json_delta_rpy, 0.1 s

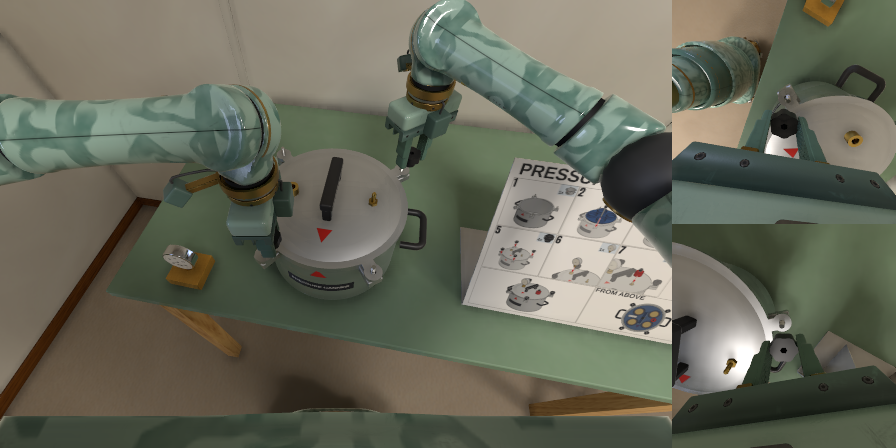R 558 -140 208, -1 -1 -100, 50 -87 0, 34. L 381 101 208, 0 0 -100, 100 0 0, 34. Base. Head 0 56. Camera 131 0 619, 56 0 -83, 0 -100 0

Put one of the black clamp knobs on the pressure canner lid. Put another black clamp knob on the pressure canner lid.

{"right": {"position": {"x": -0.3, "y": -0.2, "z": -0.6}, "grip": 0.22}, "left": {"grip": 0.00}}
